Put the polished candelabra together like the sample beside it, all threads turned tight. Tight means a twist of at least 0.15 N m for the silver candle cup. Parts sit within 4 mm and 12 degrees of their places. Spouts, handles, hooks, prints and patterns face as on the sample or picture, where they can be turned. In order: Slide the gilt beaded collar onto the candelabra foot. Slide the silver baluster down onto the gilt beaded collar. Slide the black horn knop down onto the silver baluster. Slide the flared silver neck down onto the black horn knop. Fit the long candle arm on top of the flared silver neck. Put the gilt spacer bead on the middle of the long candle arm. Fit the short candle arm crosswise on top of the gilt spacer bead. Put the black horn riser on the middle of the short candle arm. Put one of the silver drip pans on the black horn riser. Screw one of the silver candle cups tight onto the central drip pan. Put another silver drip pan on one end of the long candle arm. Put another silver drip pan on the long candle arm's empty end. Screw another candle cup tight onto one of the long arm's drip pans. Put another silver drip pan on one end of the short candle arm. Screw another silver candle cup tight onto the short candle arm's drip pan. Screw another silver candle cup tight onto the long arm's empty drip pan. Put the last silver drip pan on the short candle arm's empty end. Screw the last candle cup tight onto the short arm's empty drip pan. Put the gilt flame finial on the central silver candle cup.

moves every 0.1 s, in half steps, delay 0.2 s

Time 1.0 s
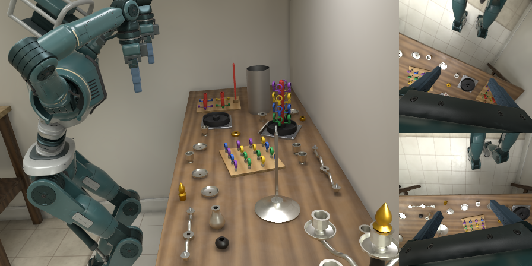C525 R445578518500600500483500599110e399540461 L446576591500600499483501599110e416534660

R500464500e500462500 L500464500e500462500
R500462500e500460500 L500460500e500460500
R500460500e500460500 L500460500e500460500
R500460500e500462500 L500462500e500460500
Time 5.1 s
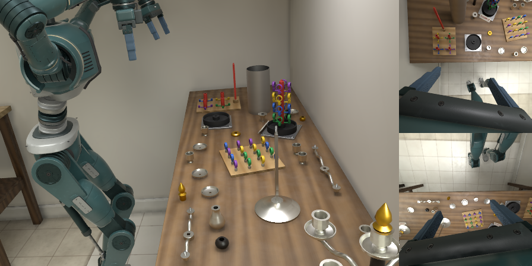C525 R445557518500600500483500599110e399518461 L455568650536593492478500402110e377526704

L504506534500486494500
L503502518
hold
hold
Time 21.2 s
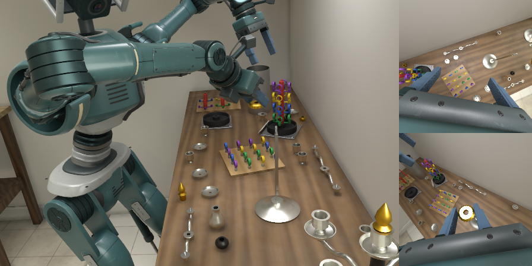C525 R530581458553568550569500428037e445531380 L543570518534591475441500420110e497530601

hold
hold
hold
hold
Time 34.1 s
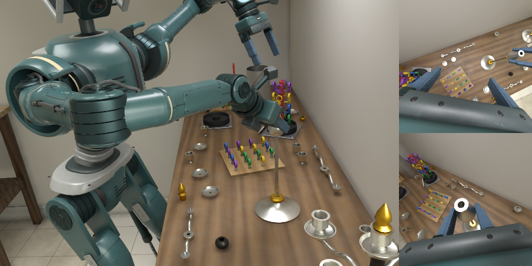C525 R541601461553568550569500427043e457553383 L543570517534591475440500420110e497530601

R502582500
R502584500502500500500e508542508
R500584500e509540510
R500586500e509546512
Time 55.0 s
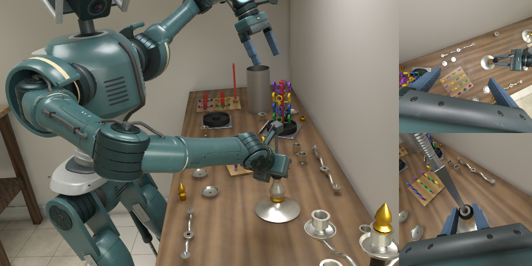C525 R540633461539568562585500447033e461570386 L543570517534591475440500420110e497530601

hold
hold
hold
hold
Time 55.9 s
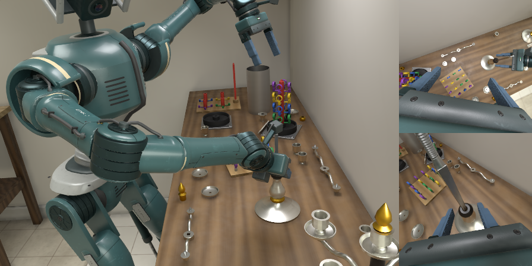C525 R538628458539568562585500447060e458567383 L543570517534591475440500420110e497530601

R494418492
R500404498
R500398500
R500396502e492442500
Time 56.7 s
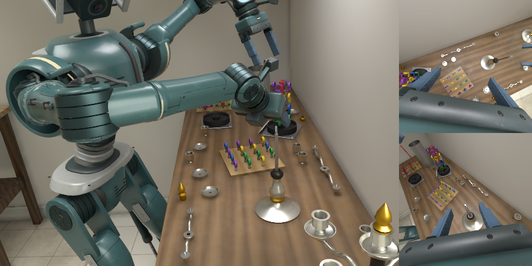C525 R537588456539568562585500447060e452546380 L543570517534591475440500420110e497530601

R502476502
hold
hold
R500500500498500500500
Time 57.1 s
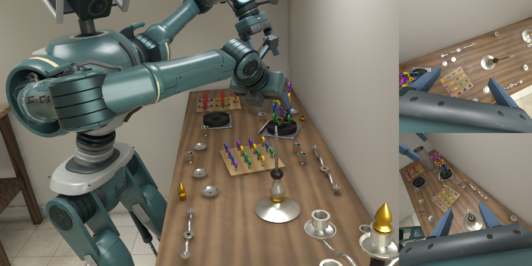C525 R537581456539568562585500447060e452544381 L543570517534591475440500420110e497530601

hold
R500500500500500500500
B500501500
B498504503
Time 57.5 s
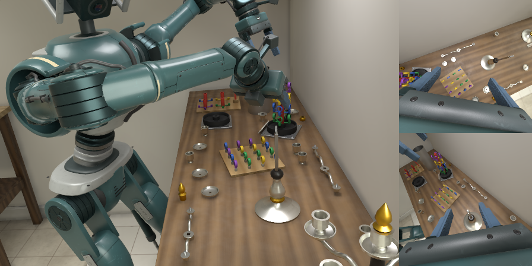C525 R537581456539568562585500447060e452543381 L543570517534591475440500420110e497530601

B496510508
B494517513
R500500504 B493523518
B491528521
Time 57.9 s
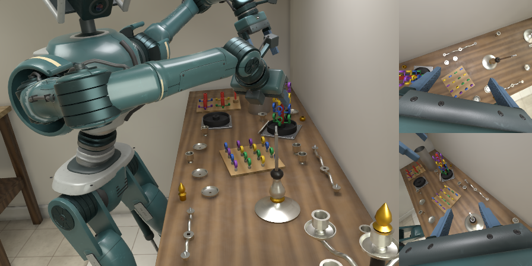C525 R538581463538568563586500449060e455543386 L543570524534591476442500419110e495530607

B489531524
B488532525
B489532525
B490531524
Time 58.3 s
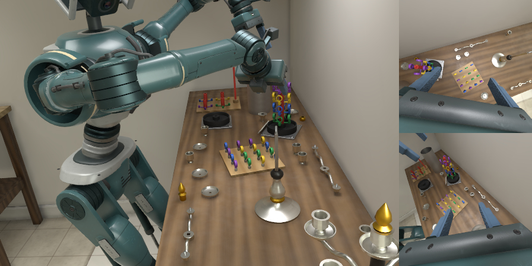C525 R540581486533568565589500455060e463543403 L541570548536591478448500415110e487530627

B491527521
B492522517
B494517513
B496510508
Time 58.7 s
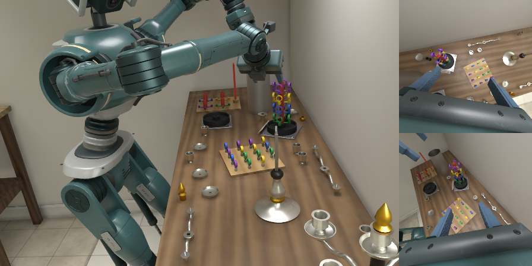C525 R542581508529568567592500461060e470543419 L538570569537591480454500411110e479530644

B498504504
B499504503
B499510507
B498517512
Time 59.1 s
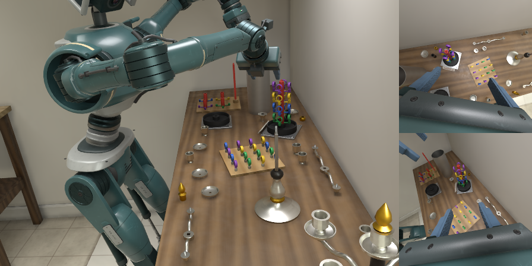C525 R542581513527568568593500463060e472543424 L537570574538591481455500411110e477530649

B497523517
B496528521
B495531523
B494533524
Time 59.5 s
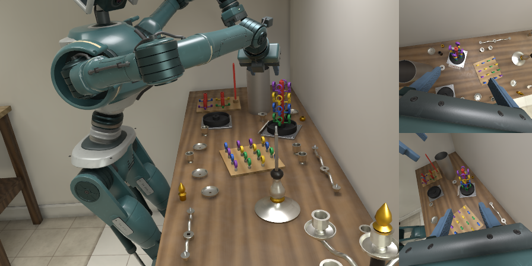C525 R543581529524568569595500468060e478543436 L536570590539591483460500408110e472530661

B495533524
B495532523
B495529521
B496525518
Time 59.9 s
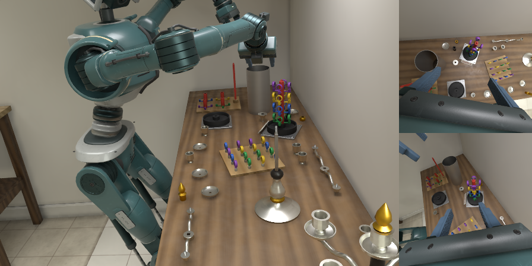C525 R544581553519568571597500475060e485543456 L532570613540591486467500406110e463530680

B497519515
B498513510
B499506505
hold
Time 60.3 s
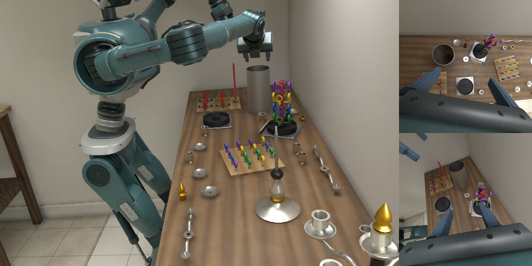C525 R543581568516568571598500479060e489543469 L528570628540591487471500404110e456530691

hold
hold
hold
R498504504
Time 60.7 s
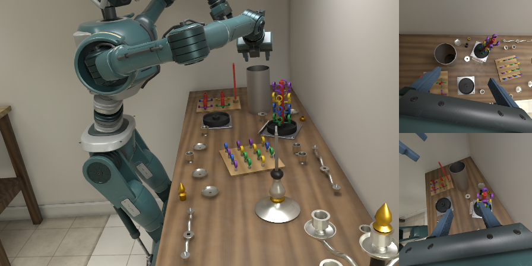C525 R543581568515568572598500479060e489543469 L528570628540591488471500404110e456530691

R491526523500508500500
R484550543500514500500
R479566557500518500500
R480574563500522502500
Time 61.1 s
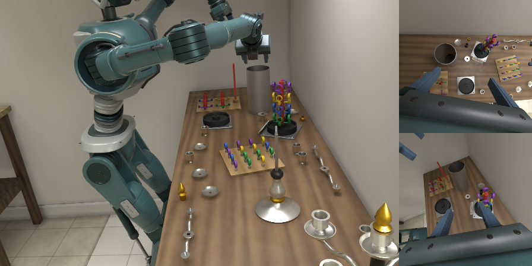C525 R541587573519568570597499474060e491543471 L528570628540591488471500404110e456530691

R483568557500520502500
R487562549500518500500
R491560545500516502500e518476575
R497562548500516502500e527530557
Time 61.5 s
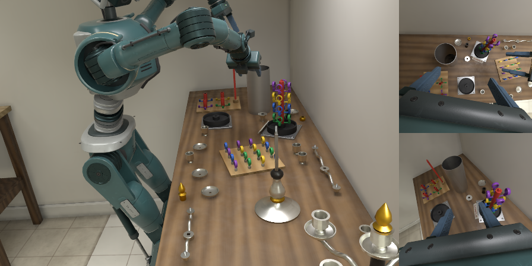C525 R538602586530568567591499460060e495534486 L528570628540591488471500404110e456530691

R507568552500518502500e535576546
R517570557500520500500e533594546
R528576560500522498500e528600560
R538578560502524498500e518594569
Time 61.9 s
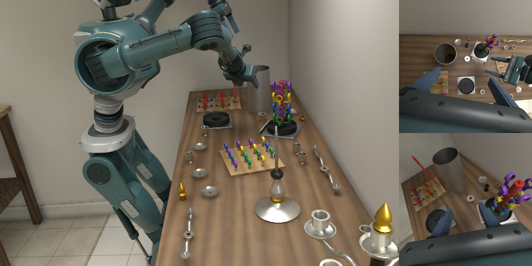C525 R539617598538569562585500448060e501546498 L528570628540591488471500404110e456530691

R545576555502524500500
R549574551500522500500
R549568547500520500500
R540556538500518500500
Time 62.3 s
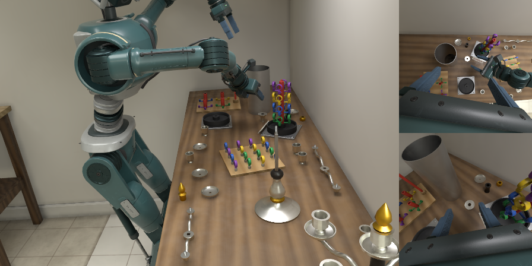C525 R548634611548568555575500434060e503565514 L528570628540591488471500404110e456530691

R529538524500514498500
R517520513
hold
hold
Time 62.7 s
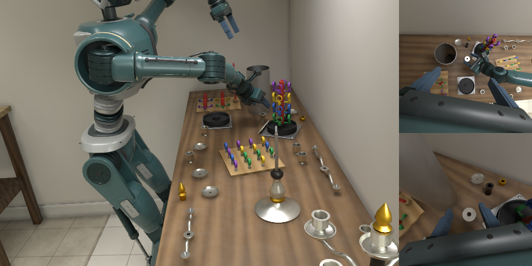C525 R554643617553568550568500427060e501575525 L528570628540591488471500404110e456530691

hold
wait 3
R502522498e496508506
R504544498500500502500e493522512
R502544500e491528511
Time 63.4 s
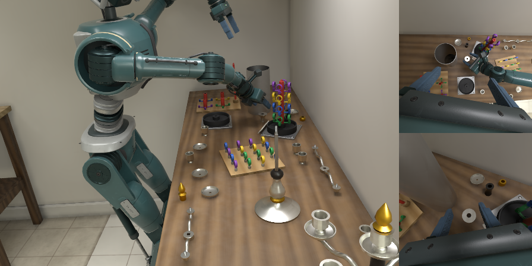C525 R554644617554568550568500427060e500576526 L528570628540591488471500404110e456530691

R500532500e492522508
R500522500
R500520500
hold
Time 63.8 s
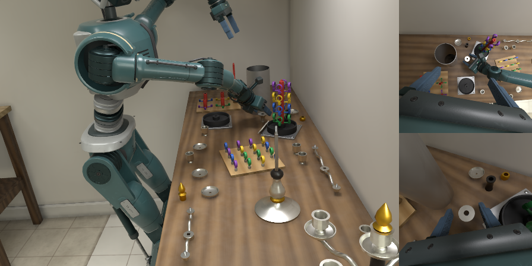C525 R554652617553568550569500427060e499581528 L528570628540591488471500404110e456530691

hold
hold
hold
R500500500500500500460
R500500500500500500460
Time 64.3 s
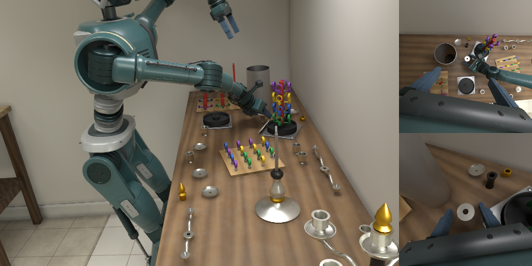C525 R554654617553568550568500427060e498582528 L528570628540591488471500404110e456530691

R500500500500500500460
R500500500500500500460
R500500500500500500462
hold
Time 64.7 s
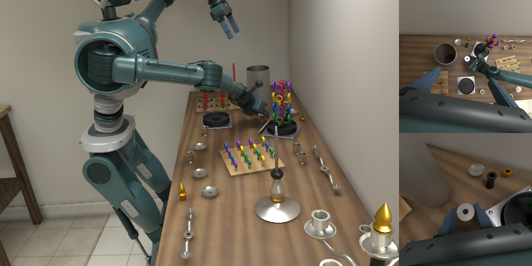C525 R554654617553568550568500427037e498582528 L528570628540591488471500404110e456530691

hold
hold
R496472496
R490444495
R483432491500498500500e518448471
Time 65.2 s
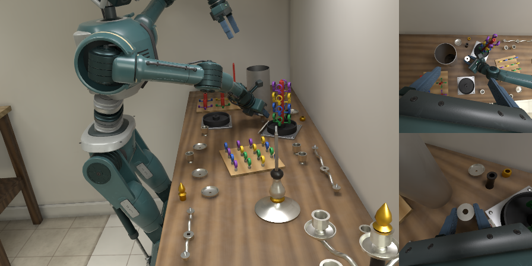C525 R554652617553568550568500427036e499580527 L528570628540591488471500404110e456530691

R473430490500496500500
R461424484500494500500
R453416481500490500500
R449410477500490500500e505428452 Le500498500
